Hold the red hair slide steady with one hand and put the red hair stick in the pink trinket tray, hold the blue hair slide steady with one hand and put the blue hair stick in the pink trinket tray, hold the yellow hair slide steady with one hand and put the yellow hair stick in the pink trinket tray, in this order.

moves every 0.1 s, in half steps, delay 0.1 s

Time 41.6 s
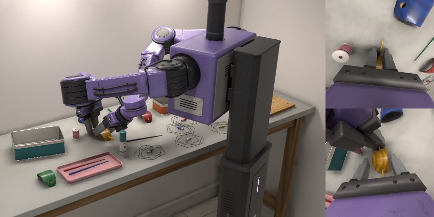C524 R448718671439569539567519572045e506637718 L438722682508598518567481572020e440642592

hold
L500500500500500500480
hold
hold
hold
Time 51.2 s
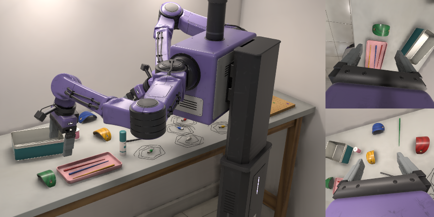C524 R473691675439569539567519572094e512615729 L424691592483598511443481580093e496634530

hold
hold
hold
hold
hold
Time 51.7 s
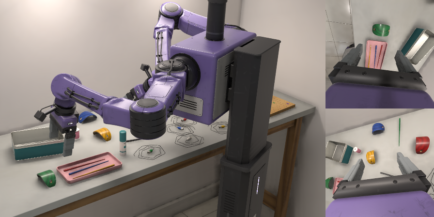C524 R473691675439569539567519572094e512615729 L424691592483598511443481580093e496634530

done
